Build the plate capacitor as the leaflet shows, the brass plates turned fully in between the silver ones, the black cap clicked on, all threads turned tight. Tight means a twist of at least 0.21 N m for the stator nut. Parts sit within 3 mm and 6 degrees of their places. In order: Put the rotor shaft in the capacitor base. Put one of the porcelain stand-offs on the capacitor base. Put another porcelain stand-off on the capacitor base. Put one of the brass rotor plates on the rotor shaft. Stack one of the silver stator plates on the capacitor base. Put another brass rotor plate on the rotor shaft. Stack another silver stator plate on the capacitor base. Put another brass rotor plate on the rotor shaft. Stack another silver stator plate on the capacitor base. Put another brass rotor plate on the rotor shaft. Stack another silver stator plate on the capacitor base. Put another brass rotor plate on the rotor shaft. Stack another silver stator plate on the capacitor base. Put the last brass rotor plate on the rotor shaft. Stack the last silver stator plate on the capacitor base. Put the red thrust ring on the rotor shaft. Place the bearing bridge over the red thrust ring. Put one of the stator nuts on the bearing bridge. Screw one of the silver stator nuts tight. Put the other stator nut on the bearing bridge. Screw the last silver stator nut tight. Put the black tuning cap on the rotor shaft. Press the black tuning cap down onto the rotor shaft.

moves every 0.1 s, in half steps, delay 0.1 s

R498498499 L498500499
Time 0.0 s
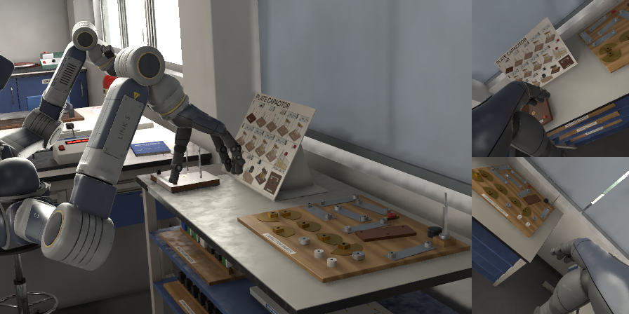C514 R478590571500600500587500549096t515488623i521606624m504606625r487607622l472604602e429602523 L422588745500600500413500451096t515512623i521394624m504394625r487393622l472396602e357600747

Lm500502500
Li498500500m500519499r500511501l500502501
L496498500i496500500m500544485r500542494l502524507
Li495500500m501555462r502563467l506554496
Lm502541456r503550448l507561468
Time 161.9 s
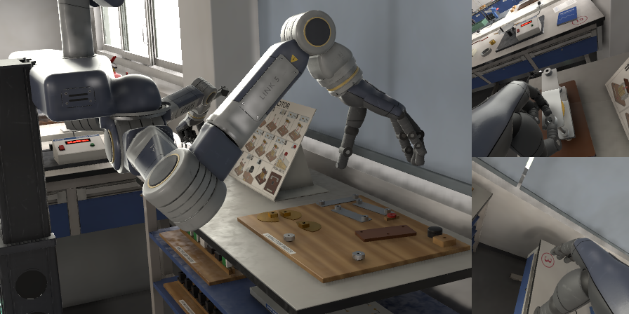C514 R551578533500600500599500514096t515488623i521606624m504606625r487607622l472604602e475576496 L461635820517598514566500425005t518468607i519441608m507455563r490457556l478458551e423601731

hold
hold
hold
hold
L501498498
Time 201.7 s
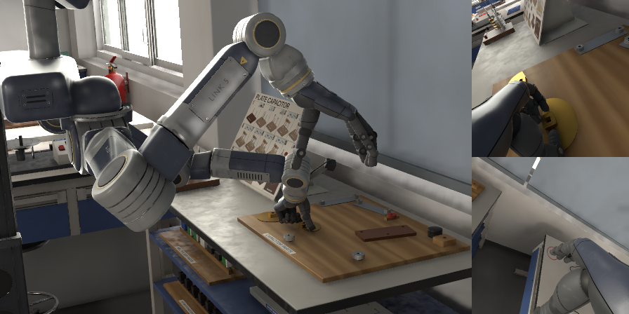C514 R532578536500600500599500514096t515488623i521606624m504606625r487607622l472604602e456576499 L535665698529595512538500408019t517477607i517429608m506457574r490460566l479461559e453613679

L497500503
L497500503
hold
Lt500499500
Lt501495500i501505500
hold
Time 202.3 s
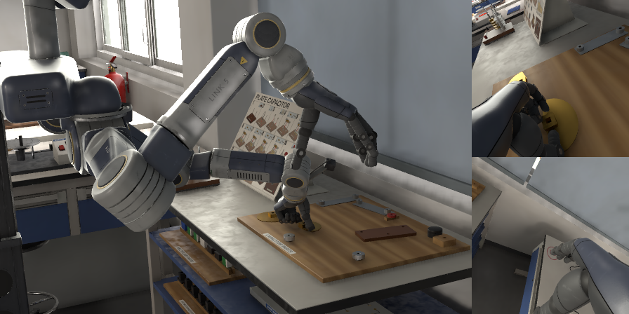C514 R532578536500600500599500514096t515488623i521606624m504606625r487607622l472604602e456576499 L535665699529595512538500408019t517477607i517429608m506457574r490460566l479461559e453613679

Li500505500
Lt500498500i500505500
Li500505500
Lt500498500i501505500
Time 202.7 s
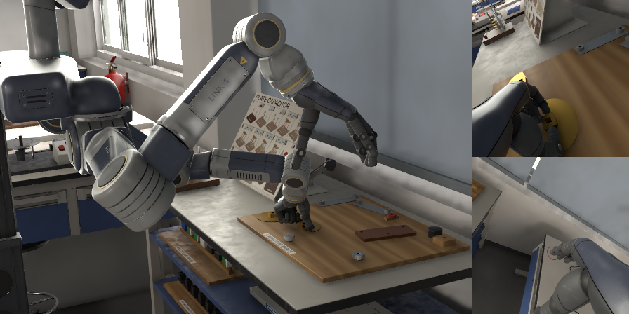C514 R532578536500600500599500514096t515488623i521606624m504606625r487607622l472604602e456576499 L535665699529595512538500408011t518472606i518436608m506457574r490460566l479461559e453613679

Lt500497500i500500499
Lt500499500i501502499
Lt500497498i501505497m500500498r500500498l500500499
Lt500495497i501508496m500500497r500500497l501500497
Lt500494497i501508496m500500497
Lt500496498i501507497m500500497r500500497
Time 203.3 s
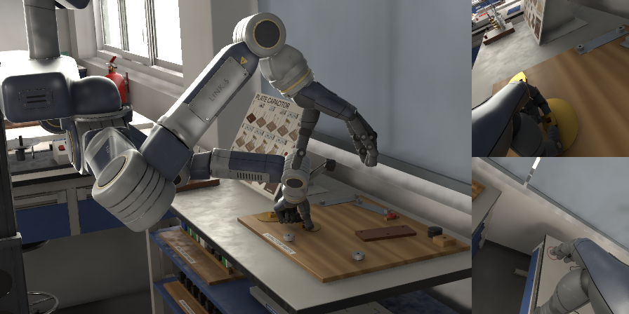C514 R532578536500600500599500514096t515488623i521606624m504606625r487607622l472604602e456576499 L535665699529595512538500408008t518470606i518437608m506456572r490460564l479461557e453613679

Lt500498499i501505498m500500497r500500497l500500498
Lt500499499i501504498m500500497l500500498
Lm500500497r500500497l500500498
L497482501m500500497r500499498l500499498
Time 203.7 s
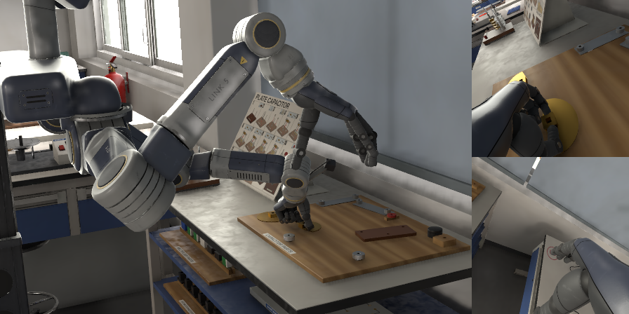C514 R532578536500600500599500514096t515488623i521606624m504606625r487607622l472604602e456576499 L535665699529595512538500408008t518470606i518437608m506456568r491460560l479461555e453613679

L497454503m500499498
L486432518
L468426545r499499499l500499499
L451438568500498500500t500498499i501505498m500500499e470514563
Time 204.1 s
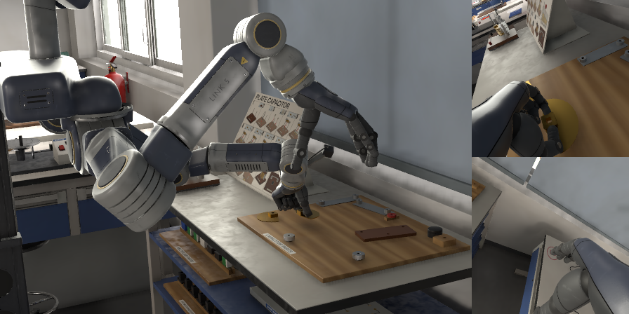C514 R532578535500600500599500514096t515488623i521606624m504606625r487607622l472604602e456576499 L533654701529595512538500408009t518470606i518437608m506456566r491459559l479460553e453613682

L443454582t500497499i501506498m500500498r499499498l500499499
L439466587t500496498i501507497l500499499
L438470589500498500500t500495498r500499498
L438474589t500494497i501508496m500499499r500499499l500500499
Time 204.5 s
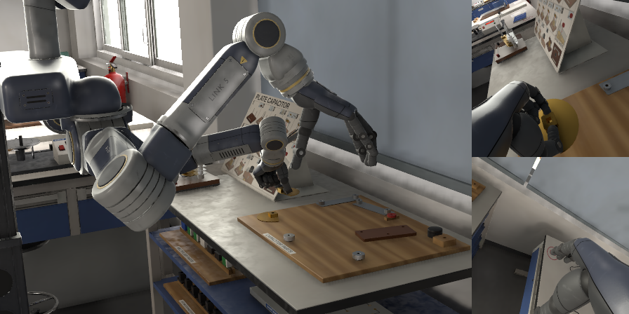C514 R532578536500600500599500514096t515488623i521606624m504606625r487607622l472604602e456576499 L521645719529595512539500408009t518470606i518437608m506456564r490458557l478458552e444618696

L438474589r500499499e455508548
L440474589500498500500e454504546
L437476590e457504540
L437478590e456504537
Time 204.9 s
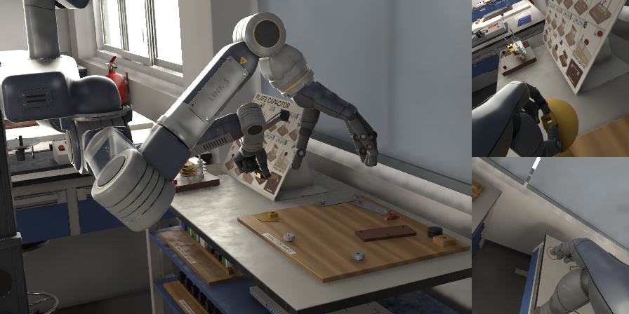C514 R532578536500600500599500514096t515488623i521606624m504606625r487607622l472604602e456576499 L508639739529595513540500408009t518470606i518437608m506455563r490457556l478458551e433620707

L438478589500498500500e456502536
L438478589
L437478590
L437478590
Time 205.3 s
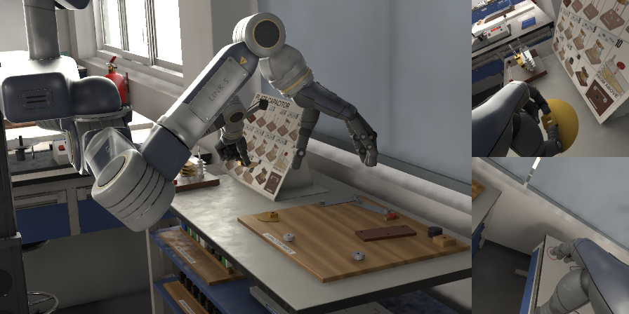C514 R532578536500600500599500514096t515488623i521606624m504606625r487607622l472604602e456576499 L495635759528595513541500409009t518470607i518437608m506455563r490457556l478458551e423621714

L437480590500498500500
L437484590e464486528
L437486590e463484530
L435486590503498499500e467484527
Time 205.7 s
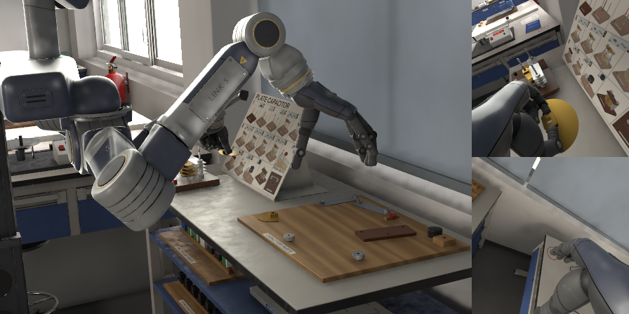C514 R532578536500600500599500514096t515488623i521606624m504606625r487607622l472604602e456576499 L482631779528595513541500409009t518470607i518437608m506455563r490457556l478458551e415620720

L436486588e471484522
L438488589500498500500e474478524
L437490590500498500500e477476523
L437492590e479472524
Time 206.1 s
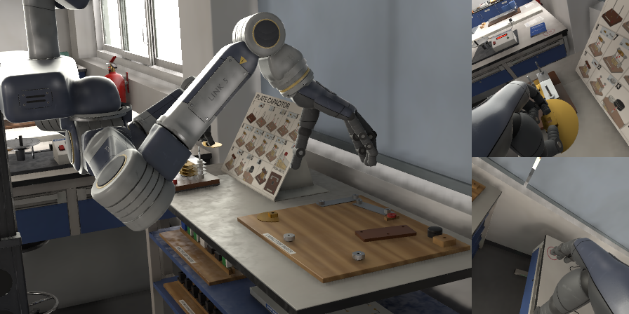C514 R532578536500600500599500514096t515488623i521606624m504606625r487607622l472604602e456576499 L469629799528595513543500410009t518470607i518437608m506455563r490457556l478458551e408616726

L437492590503498499500
L436494588
L436496588
L445508577500498500500
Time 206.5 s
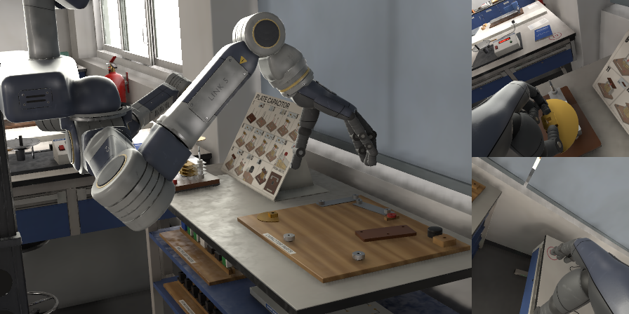C514 R532578536500600500599500514096t515488623i521606624m504606625r487607622l472604602e456576499 L455628819528595514543500410009t518470607i518437608m506455563r490457556l478458551e404609731

L461524555
L478526530
L492512509
hold
